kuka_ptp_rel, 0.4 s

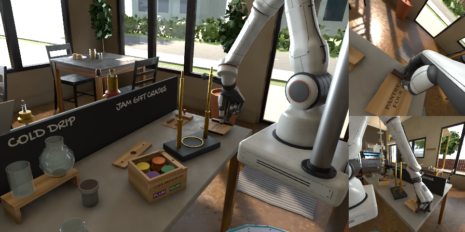R joints 11 16 134 -60 34 102, 469 -140 814, -5 20 -98, 24 -95 -21, 14, tips 22 51 175, 33 86 177, 9 86 177, -14 58 84, -30 58 76. Torso joints 514. Base. Camera -212 884 1322, 66 -65 -38, -69 -72 4

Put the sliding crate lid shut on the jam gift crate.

PTP_REL {A1 -0.09, A2 -2.50, A3 0.05, A4 2.71, A5 1.88, A6 -4.14}
GRIP(0.3)
SET_thumb({thumb_x -0.5, thumb_y 1.2, thumb_z -0.3})
SET_index({index_x -0.2, index_y -2.1, index_z -0.9})
SET_middle({middle_x -0.8, middle_y -1.8, middle_z 0.2})
SET_ring({ring_x -0.8, ring_y 1.9, ring_z -2.3})
SET_little({little_x -0.3, little_y 0.7, little_z -2.0})
